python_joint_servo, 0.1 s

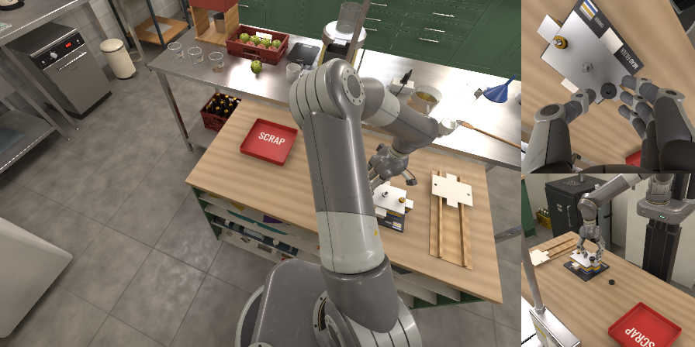R joints -34 55 -62 111 43 65 159, 554 -116 985, 0 0 -100, -58 82 0, 42, tips 0 -34 176, 30 31 178, 0 32 178, -30 32 178. Torso joints 873. Base. Camera 8 175 1729, 53 14 -83, 26 -97 0
arm.servo_j([-0.592, 0.952, -1.081, 1.934, 0.742, 1.135, 2.769])
arm.gripper.move(0.042)
arm.move_thumb(0.000, -0.034, 0.176)
arm.move_index(0.030, 0.031, 0.178)
arm.move_middle(0.000, 0.032, 0.178)
arm.move_ring(-0.030, 0.032, 0.178)
torso.move(0.873)
base.move(0.000, 0.000, 0.000)

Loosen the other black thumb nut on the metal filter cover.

arm.servo_j([-0.580, 0.974, -1.060, 1.935, 0.777, 1.114, 2.759])
